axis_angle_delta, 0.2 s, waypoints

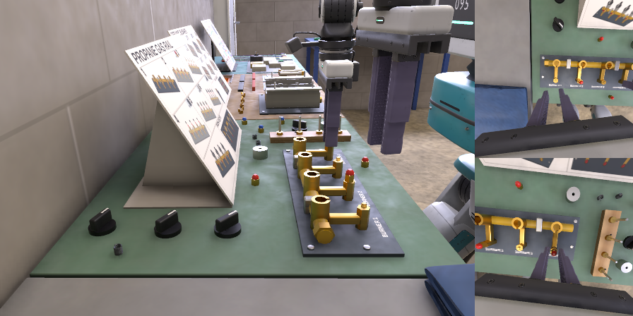R 375 4 55, 0 0 -100, -4 -100 0, 23. L 360 280 147, 0 0 -100, 18 -98 0, 27. Base. Camera 531 757 316, 5 -93 -37, -100 -4 -3

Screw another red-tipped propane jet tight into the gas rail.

right position: 0.0 -0.3 1.7; rotation: 0.48 -0.05 0.88 0.1
left position: 0.8 -0.7 -0.4; rotation: 0.00 0.00 1.00 8.1
